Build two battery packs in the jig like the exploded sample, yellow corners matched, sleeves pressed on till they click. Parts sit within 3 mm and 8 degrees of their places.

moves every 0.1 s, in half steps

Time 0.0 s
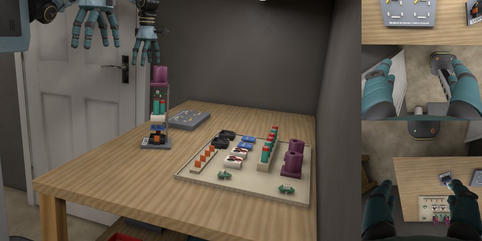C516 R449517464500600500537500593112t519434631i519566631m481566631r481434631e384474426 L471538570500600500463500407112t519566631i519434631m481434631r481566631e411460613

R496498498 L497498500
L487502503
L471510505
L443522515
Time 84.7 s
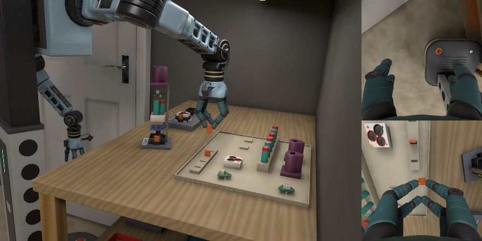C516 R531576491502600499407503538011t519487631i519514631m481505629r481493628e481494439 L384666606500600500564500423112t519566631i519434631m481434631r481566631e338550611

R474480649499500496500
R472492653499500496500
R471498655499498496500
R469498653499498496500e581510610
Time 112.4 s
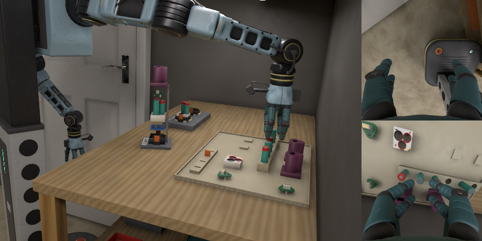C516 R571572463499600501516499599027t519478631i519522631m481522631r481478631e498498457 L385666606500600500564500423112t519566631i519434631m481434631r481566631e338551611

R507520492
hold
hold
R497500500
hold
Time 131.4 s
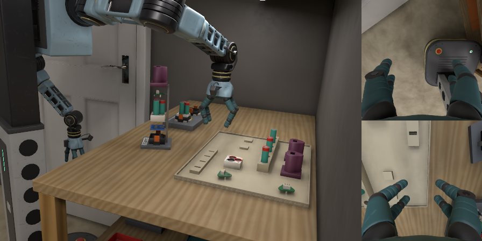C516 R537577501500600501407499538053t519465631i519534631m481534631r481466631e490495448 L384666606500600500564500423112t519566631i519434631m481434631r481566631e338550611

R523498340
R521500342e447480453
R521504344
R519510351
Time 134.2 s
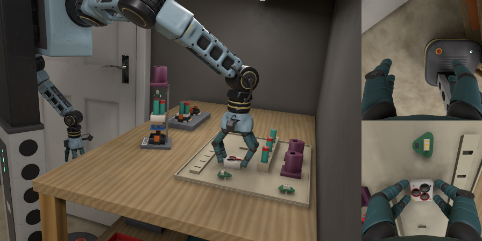C516 R544590456500600500407500538047t519469631i519532631m481531631r481469631e482493440 L384666606500600500564500423112t519566631i519434631m481434631r481566631e337551612

Rt500504500i500495500m500495500r500504500
R497496500t500504500i500495500m500495500r500504500
R498480501t499500500i500499500m500499500r500501500
R498458504t500504500i500492499m500493499r500507499
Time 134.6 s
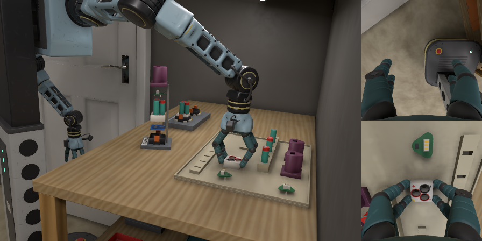C516 R544590456500600500407500538042t519471631i519529631m481529631r481471631e481492440 L384666606500600500564500423112t519566631i519434631m481434631r481566631e337551612

R496426514t500508498i500486496m500486496r500514497
R491400530500500497500t500511497i500483495m500483495r500517495
R483394562r500517496e467488478
R476404594t500510498
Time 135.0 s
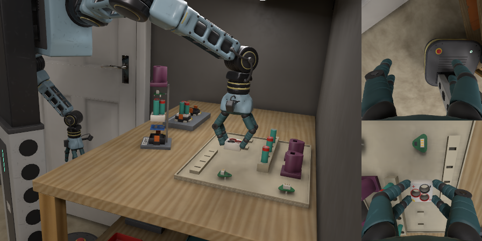C516 R543578459501600500407501538039t519472630i519528631m481527631r481472631e476489437 L384666606500600500564500423112t519566631i519434631m481434631r481566631e338551612

R472432625
R469460646502500499500
R465482657
R463492658502500499500
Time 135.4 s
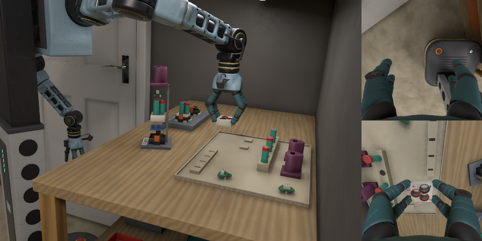C516 R538567482502600500408502538039t519472630i519528631m481527631r481472631e479490438 L384666606500600500564500423112t519566631i519434631m481434631r481566631e338551611

R463496661
R463498661503500497500
R463498661
R462498659
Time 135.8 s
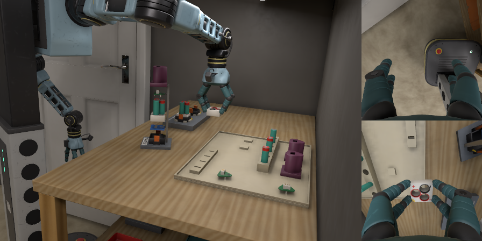C516 R534567506503600500408503538039t519472630i519528631m481527631r481472631e490494447 L384666606500600500564500423112t519566631i519434631m481434631r481566631e338551611

R462498659
R462498659503500497500e567528605
R463498658
R463496658
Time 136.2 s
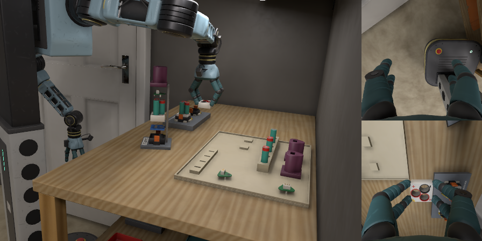C516 R529567533504600501408503538039t519472630i519528631m481527631r481472631e502500464 L385666606500600500564500423112t519566631i519434631m481434631r481566631e338551611

R463498658502500496500
R463500658
R465510654
R466522646503498497500e507520636
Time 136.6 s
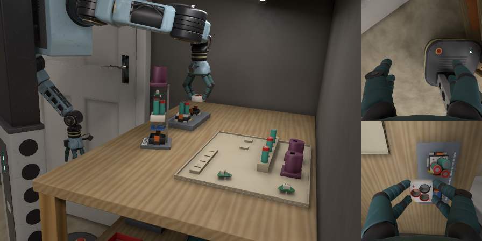C516 R524567559505600501408504538039t519472630i519528631m481527631r481472631e508504487 L384666606500600500564500423112t519566631i519434631m481434631r481566631e337551611

R472542615
R478556582
R488558543503500497500
R494550518
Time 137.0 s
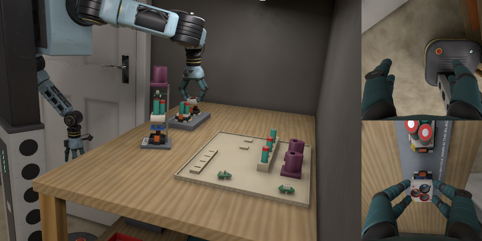C516 R519574578506600501407505538039t519472630i519528631m481527631r481472631e508508503 L384666607500600500564500423112t519566631i519434631m481434631r481566631e338550611

R500532503
hold
hold
hold
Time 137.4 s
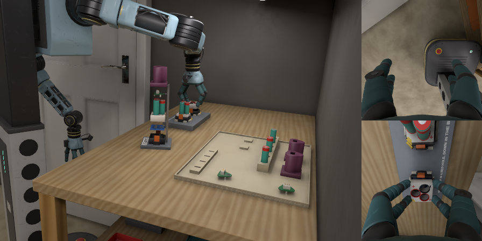C516 R519580580506600503408505538039t519472630i519528631m481527631r481472631e507510504 L384666606500600500564500423112t519566631i519434631m481434631r481566631e338550611

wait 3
R499498496
R501500494
hold
R499500496
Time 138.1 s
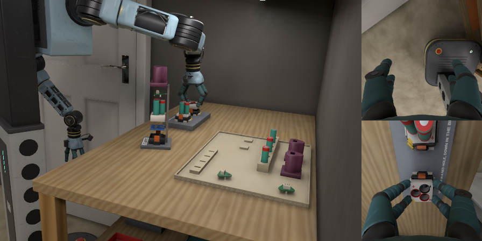C516 R520580579507600503408505538039t519472630i519528631m481527631r481472631e507510503 L384666607500600500564500423112t519566631i519434631m481434631r481566631e338550611

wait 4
R500500500502500499500
R500504500
R500508500
R497508500
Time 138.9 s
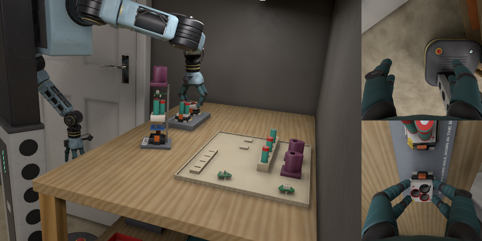C516 R520580579507600503408505538039t519472630i519528631m481527631r481472631e507510503 L384666607500600500564500423112t519566631i519434631m481434631r481566631e338550611

R495504497
R495502497
R497502497498500504500
R500504500496500508500
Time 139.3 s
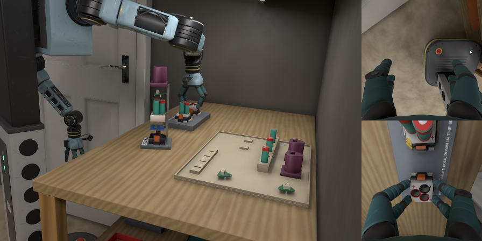C516 R519581579507600503408505538039t519472630i519528631m481527631r481472631e507510503 L384666607500600500564500423112t519566631i519434631m481434631r481566631e338550611

R503506500496500511500
R503508500498500510500
R502506499
R500504497
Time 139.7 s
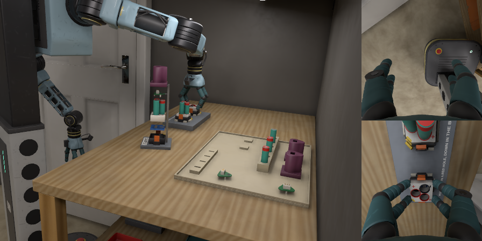C516 R520583579501600501407501538039t519472630i519528631m481527631r481472631e506511505 L384666607500600500564500423112t519566631i519434631m481434631r481566631e338550611

R499502498
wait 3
R499500498t500505499i500492498m500492498r500509498
Rt500501500i500501500m500501500r500501500
Rt500498500i500502500m500502500r500498500
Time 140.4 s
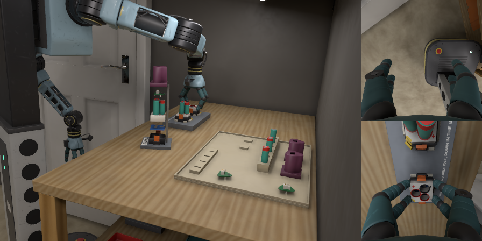C516 R520583579501600501407500538041t519472630i519529631m481529631r481472631e506511505 L384666607500600500564500423112t519566631i519434631m481434631r481566631e338550611

R499500498t500495500i500504500m500504500r500496500
Rr500496500
R499496498
R499482498i500502500m500502500r500498500
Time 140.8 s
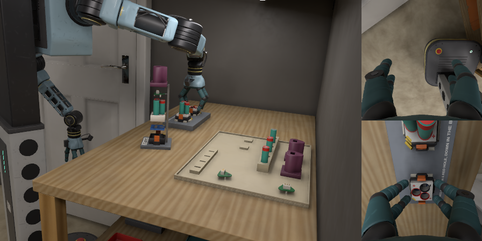C516 R520583579501600501407500538049t519467630i519532631m481532631r481468631e506511505 L384666607500600500564500423112t519566631i519434631m481434631r481566631e338550611

R502464493500502500500t500506500i500494500m500494500r500506500
R511442476500504500500t500501500i500498500m500498500r500502500
R525430451498506501500t500504500i500492499m500492499r500508499
R543436419498508501500t500504500i500495500m500495500r500505500
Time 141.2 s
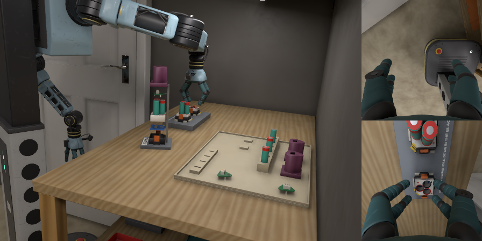C516 R521576576501600501408500539043t519470631i519529631m481529631r481471631e508508501 L384666607500600500564500423112t519566631i519434631m481434631r481566631e338550611

R560450393498508501500e507468407
R569472372498510501500t500504501i500496501m500496501r500504501e500472395
R574486366498510501500t500504500e494476400
R574494363498510501500t499500500i500499500m500499500r500501500
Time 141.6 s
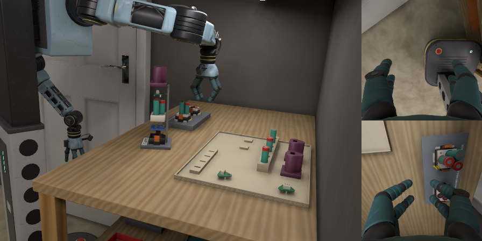C516 R530570560501600501410500544033t519474631i519524631m481524631r481476631e508504485 L384666606500600500564500423112t519566631i519434631m481434631r481566631e338550611

R573498364497508500500t500505499i500492498m500492498r500508498
R573500364499508498500t500500501i500499500m500499500r500501500
R574500366499508498500t500504499i500494498m500494498r500507498
R576498364500508500500t500500501i500502501m500503501r500498501
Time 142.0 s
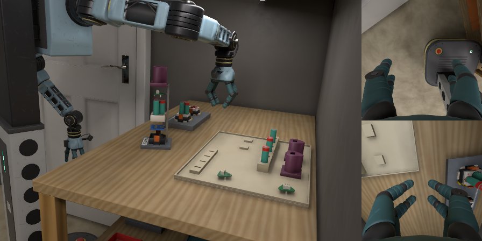C516 R544569535500600501412500548026t519477631i519520630m481520630r481480631e504501470 L384666606500600500564500423112t519566631i519434631m481434631r481566631e338550611

R576498364498510501500t500501500
R574498363497510500500i500503501m500503501
R574500363497510500500
R573498364499508498500
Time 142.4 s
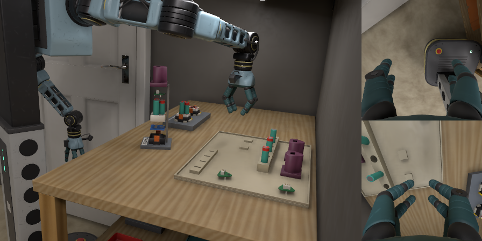C516 R557569512500600500415499553027t519478631i519521631m481522631r481479631e500500462 L384666606500600500564500423112t519566631i519434631m481434631r481566631e338550611

R574498366499508498500
R571498368499508498500
R569500372499510498500
R560508390499510498500e512502521
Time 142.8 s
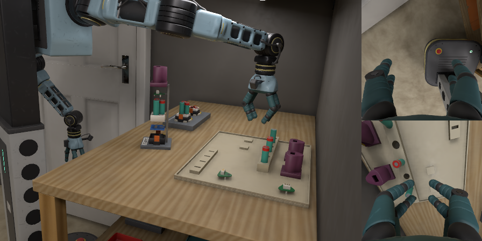C516 R567569492499600501417499556027t519478631i519522631m481522631r481479631e500500461 L384666606500600500564500423112t519566631i519434631m481434631r481566631e338550611

R547518411499508498500
R530524442497506497500
R515528470
R505520491
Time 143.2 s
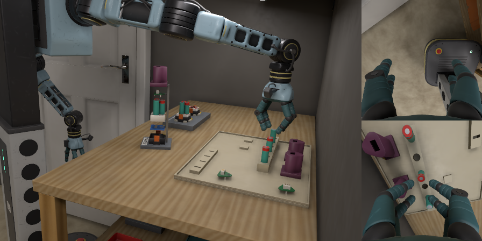C516 R575573477500600501420499560027t519478631i519522631m481522631r481479631e502501464 L385666606500600500564500423112t519566631i519434631m481434631r481566631e338550611

hold
R498502501
hold
hold
R497498500
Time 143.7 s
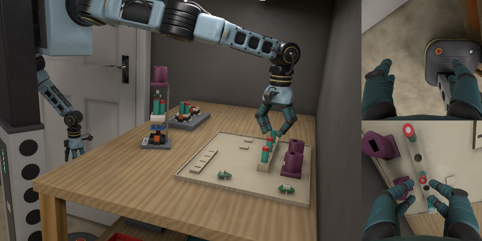C516 R576575477500600500420500560027t519478631i519522631m481522631r481479631e502502465 L384666606500600500564500423112t519566631i519434631m481434631r481566631e338550611

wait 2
R497496503
R495496504
hold
R496498501
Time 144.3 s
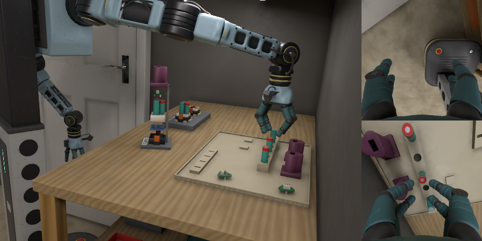C516 R575575477500600500420500560027t519478631i519522631m481522631r481479631e502502465 L384666606500600500564500423112t519566631i519434631m481434631r481566631e338550611

hold
hold
R496504501
R496512501501500502500
R496520501
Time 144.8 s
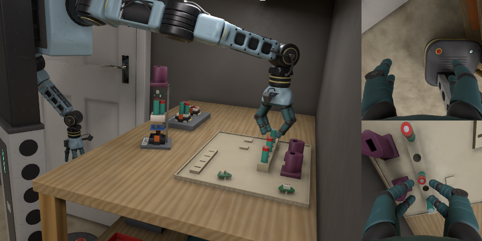C516 R575576477500600500420500560027t519478631i519522631m481522631r481479631e502502465 L384666606500600500564500423112t519566631i519434631m481434631r481566631e338550611

R496522501
R496518501
R496512501t500505500i500495500m500495500r500506500
R497506500
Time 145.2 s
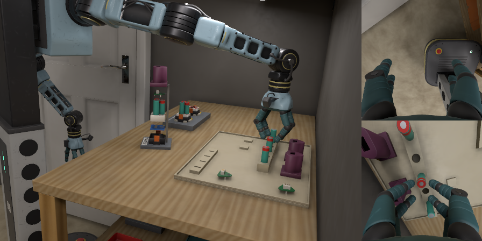C516 R575579477499600500420499560023t519480631i519520631m481520631r481481631e502503466 L385666606500600500564500423112t519566631i519434631m481434631r481566631e338550611

R497504500t500505500i500495500m500495500r500506500
Rt500505500i500495500m500495500r500505500
Rt500505500i500495500m500495500
Rt500503499i500496499m500496499r500505498
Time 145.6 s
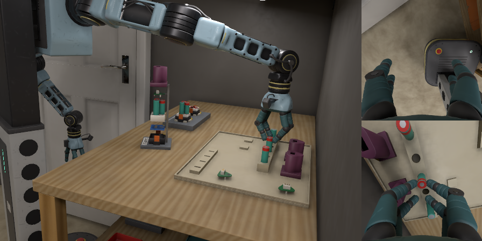C516 R575580477500600500420499560015t519485631i519516631m481514631r481486631e502504467 L384666606500600500564500423112t519566631i519434631m481434631r481566631e338550611

R497496500t500506497i500490496m500491496r500510496
R497482500t500509496i500484493m500487494r500515493
R497462503500502500500t500509496i500484493
R493436508500514500500t500510496i500483493m500491496r500509496
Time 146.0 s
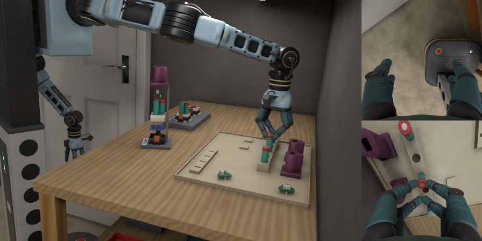C516 R575577478500600501421499561013t519486630i519515631m481507628r481495628e502503466 L385666606500600500564500423112t519566631i519434631m481434631r481566631e338550611

R487416518500528500500
R471416547500548500500
R455428578500562500500
R439452606500570500500
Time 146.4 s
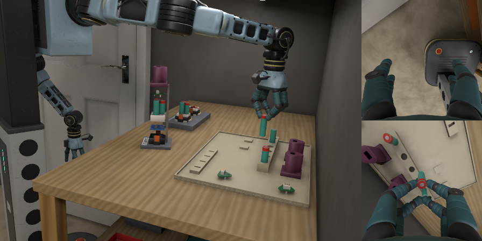C516 R572565484500600500436500577012t519486630i519515631m481507628r481495628e500498460 L384666606500600500564500423112t519566631i519434631m481434631r481566631e338550611

R430472623500574500500
R425486633501576502500
R421494638501576502500
R420498639501576502500e515504529
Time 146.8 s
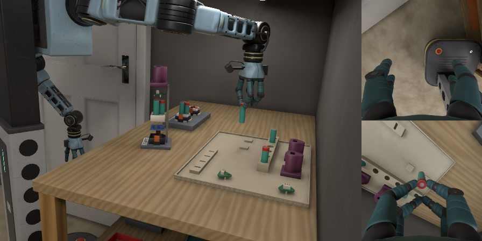C516 R559562508501600500479500598012t519486630i519515631m481507628r481495628e499498460 L384666606500600500564500423112t519566631i519434631m481434631r481566631e338550611

R421498641501576502500e520500538
R421498641501576502500
R421498638501576502500
R421498638501576502500
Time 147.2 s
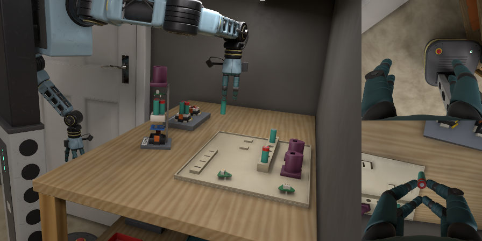C516 R547562531500600499522501597012t519486630i519515631m481507628r481495628e503498467 L384666606500600500564500423112t519566631i519434631m481434631r481566631e338551611

R421498638503576500500
R421498638503576500500
R421500635503578500500
R425500633503578500500
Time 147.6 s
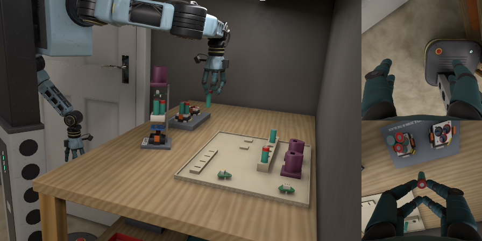C516 R535562554500600500562500579012t519486630i519515631m481507628r481495628e508501481 L384666606500600500564500423112t519566631i519434631m481434631r481566631e338551611

R428502627503576500500e509512601
R437508610501576502500e503512593
R448518588500572500500e497512577
R466528556500552500500e496514552
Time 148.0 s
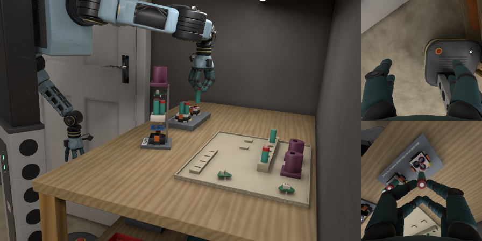C516 R526563571500600500587500550012t519486630i519515631m481507628r481495628e509503497 L384666607500600500564500423112t519566631i519434631m481434631r481566631e338550611

R481530528502530499500
R492522509
hold
hold
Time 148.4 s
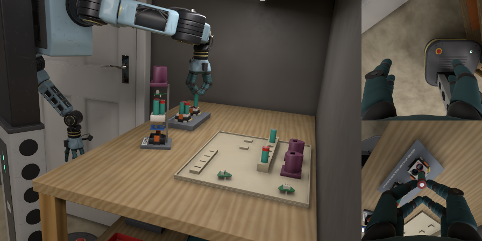C516 R524567575500600500592500538012t519486630i519515631m481507628r481495628e508505500 L384666606500600500564500423112t519566631i519434631m481434631r481566631e337550611

hold
hold
hold
hold
R500500497
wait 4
R499498498502498499500
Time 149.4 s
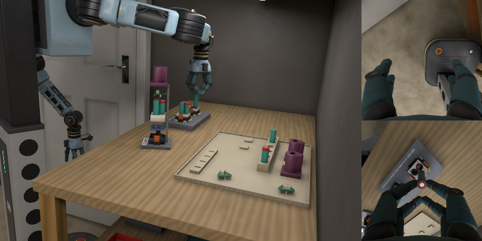C516 R525568575500600500592500538012t519486630i519515631m481507628r481495628e508505500 L384666607500600500564500423112t519566631i519434631m481434631r481566631e338551611

R497500500500496497500
R497502500
R497504500
R499506498
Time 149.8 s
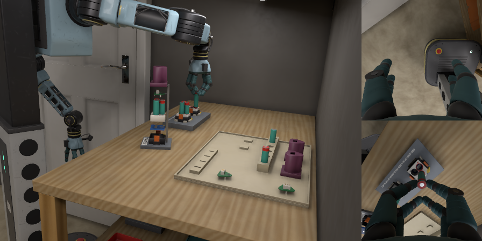C516 R524568575502600500592499540012t519486630i519515631m481507628r481495628e508505500 L384666606500600500564500423112t519566631i519434631m481434631r481566631e338551611

R499510498
R499510498
R499512498
R499512498
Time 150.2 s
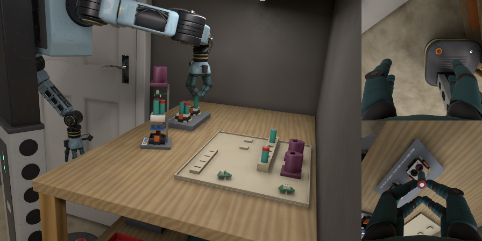C516 R525570575502600500592499540012t519486630i519515631m481507628r481495628e508506500 L384666606500600500564500423112t519566631i519434631m481434631r481566631e338551611

R499512498
R499510498
R499510498
R499510498
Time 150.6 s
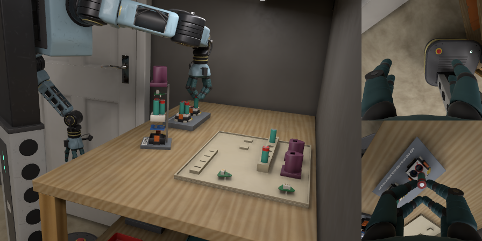C516 R525572575501600500592499540012t519486630i519515631m481507628r481495628e508507500 L384666607500600500564500423112t519566631i519434631m481434631r481566631e338551611

R497510500
hold
hold
R499500498
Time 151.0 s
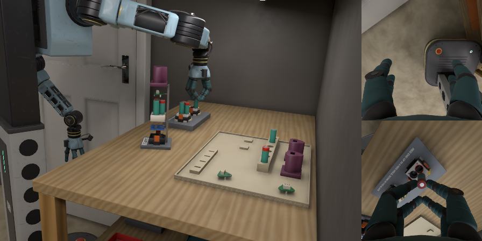C516 R524574575502600500592498540012t519486630i519515631m481507628r481495628e508508501 L384666607500600500564500423112t519566631i519434631m481434631r481566631e338551611

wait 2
R499500498t500505499i500491497m500496499r500504499
Rt499500500i500500499m500499500r500499500
R499502498t500498500i500502500m500502500r500498500
Rt500496500i500504500m500504500r500496500
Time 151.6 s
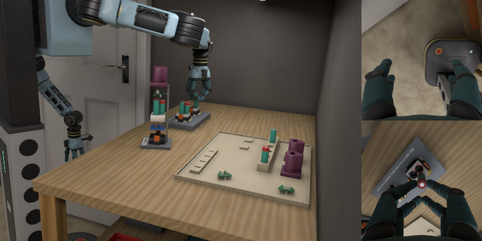C516 R525574575502600500592498540016t518485631i519517631m481508628r481493628e508508501 L384666607500600500564500423112t519566631i519434631m481434631r481566631e338551611

Ri500503500m500504500
R499496496m500505500r500496500
R501482492500504500500m500506501r500492501
R507468484500510500500t500497500i500503500m500509502r500489502
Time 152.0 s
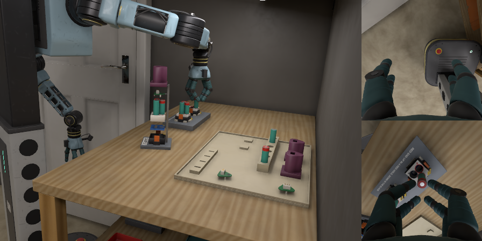C516 R525573575502600500592499540022t518481631i519519631m481513629r481489629e508508500 L384666607500600500564500423112t519566631i519434631m481434631r481566631e338551611

R526466459500522500500m500508502r500490502
R546472430500532500500t500497500m500506502
R565484399500540500500m500504501r500496501
R577492379500542500500e496482408
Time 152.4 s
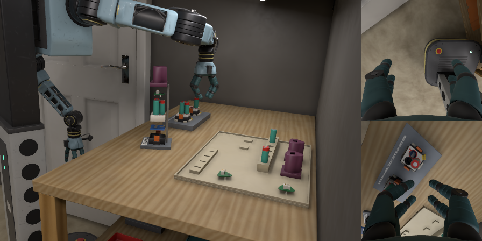C516 R531569565502600500597498525027t518478631i519522631m481521631r481479630e508506492 L384666607500600500564500423112t519566631i519434631m481434631r481566631e338551611

R584498368500544500500
R586498364500544500500
R587498363500544500500
R587498363500544500500
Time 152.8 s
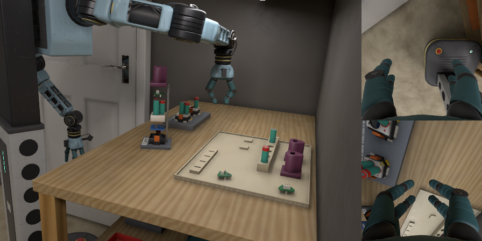C516 R545568543501600500600499500028t518478631i519522631m481522631r481479631e506503477 L384666606500600500564500423112t519566631i519434631m481434631r481566631e338550611

R589498364500544500500
R586500364500542500500
R586500364500542500500
R587498366500542500500
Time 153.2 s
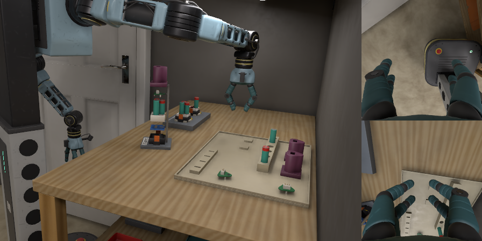C516 R558569523501600501598500478028t518478631i519522631m481522631r481478631e503502468 L384666606500600500564500423112t519566631i519434631m481434631r481566631e338550611

R585498367500544500500e502492496
R582502372497544500500
R572510388499544498500
R557520408499540498500
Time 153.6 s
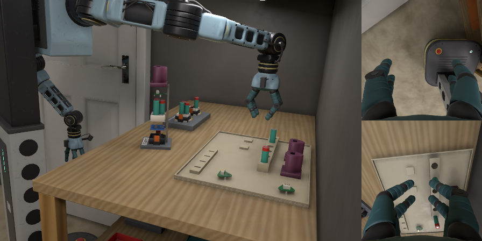C516 R573569498500600501587501451028t518478631i519522631m481522631r481478631e504501469 L384666606500600500564500423112t519566631i519434631m481434631r481566631e338550611

R536530443499530498500
R517532471
R505524491499508498500
hold
